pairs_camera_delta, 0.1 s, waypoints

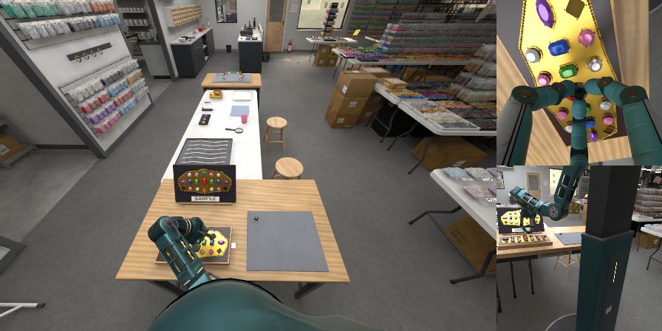R -219 332 726, 1 70 71, -74 48 -47, 16, tips 0 -14 152, 15 8 152, -15 8 152. Base. Head -19 45. Camera 833, 0 -71 -71

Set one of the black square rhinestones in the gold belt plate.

position x=-112 y=+17 z=-6 rotation rx=-0.5 ry=-1.1 rz=-0.3 grip=-15 thumb thumb_x=+0 thumb_y=+9 thumb_z=-4 index index_x=-15 index_y=-7 index_z=-8 middle middle_x=+15 middle_y=-8 middle_z=-8 | base forward=+0 left=+0 turn_left=+0.0
